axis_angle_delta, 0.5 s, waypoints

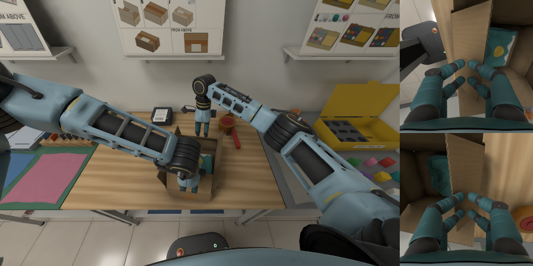R 532 -84 177, -18 5 -98, 94 -27 -18, 4, tips 18 -10 131, 19 10 131, -19 10 131, -19 -10 131. L 324 -11 171, 16 -4 -99, 95 -28 16, 4, tips 18 10 131, 19 -10 131, -19 -10 131, -19 9 130. Base. Head -9 49. Camera 132 -12 644, 65 -10 -75, -15 -99 0

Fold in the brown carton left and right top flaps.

right position: -0.4 0.0 -0.2; rotation: -0.20 -0.92 0.34 0.1; gripper: 0.8; thumb: 0.0 -0.4 0.1; index: 0.0 0.0 0.0; middle: 0.0 0.0 0.0; ring: 0.0 -0.4 0.1
left position: 0.4 -0.1 -0.1; rotation: -0.33 -0.94 0.08 0.1; gripper: 0.6; thumb: 0.1 0.3 0.1; index: 0.0 0.0 0.0; middle: 0.0 0.0 0.0; ring: 0.0 0.5 0.2
base: 0.0 0.0 0.0
